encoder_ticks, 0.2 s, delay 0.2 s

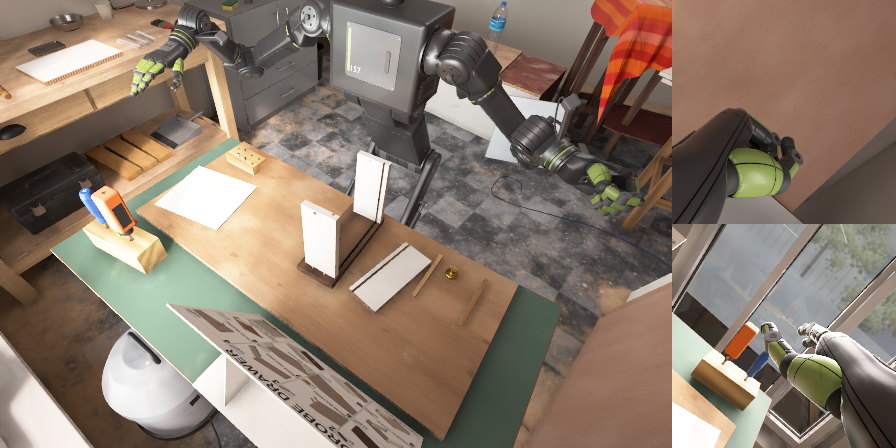R joints 17 51 15 119 61 -69 3, 499 -357 1108, 48 11 -87, 84 22 49, 36, tips 69 85 86, 23 136 104, 3 136 117, -17 111 119, -33 84 105. L joints -24 44 50 132 -8 -78 132, 322 639 1162, 87 48 -15, 48 -88 -3, 0, tips 35 -65 102, 21 -42 64, 5 -40 64, -10 -38 58, -22 -37 54. Torso joints 446. Base. Camera 940 504 1594, -54 -39 -74, -60 80 1
2239,2633,2224,3404,2737,1267,2085,36,69,85,86,23,136,104,3,136,117,-17,111,119,-33,84,105,1780,2545,2623,3549,1960,1165,3553,0,35,-65,102,21,-42,64,5,-40,64,-10,-38,58,-22,-37,54,446,0,0,2048

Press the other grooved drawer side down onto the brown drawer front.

2239,2633,2225,3404,2737,1267,2085,0,58,90,86,23,74,111,5,89,121,-15,104,117,-38,106,97,1780,2545,2623,3549,1960,1166,3553,0,35,-65,103,21,-42,64,5,-41,63,-10,-38,58,-22,-37,55,446,0,0,2048
